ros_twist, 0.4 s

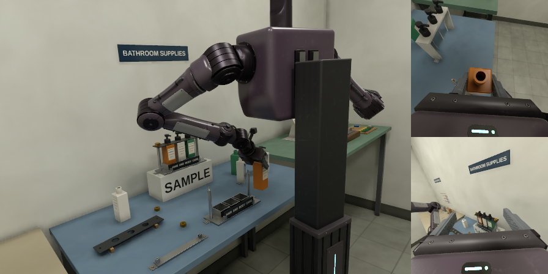R 396 -237 585, 56 83 -7, 82 -56 -12, 110. L 252 -76 186, 19 -66 -73, -96 -27 0, 49. Base. Camera -617 687 589, 85 -48 -22, -50 -86 -7

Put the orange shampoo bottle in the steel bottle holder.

right_twist: {linear: {x: 0.000, y: 0.000, z: 0.000}, angular: {x: 0.00, y: 0.00, z: 0.00}}
right_gripper: {position: 0.110}
left_twist: {linear: {x: -0.033, y: 0.223, z: -0.002}, angular: {x: 0.00, y: -0.01, z: -0.06}}
left_gripper: {position: 0.044}
cmd_vel: {linear: {x: 0.000, y: 0.000}, angular: {z: 0.000}}
